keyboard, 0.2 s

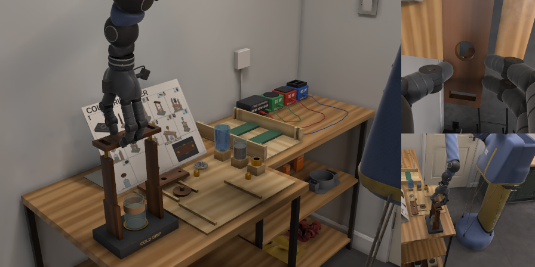R -208 464 1101, -10 99 11, 69 15 -70, 39, tips 0 -31 176, 15 30 178, -15 30 178. Camera 1560, -1 39 92, 100 2 0

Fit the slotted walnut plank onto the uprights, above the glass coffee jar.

> a1 f4 x15
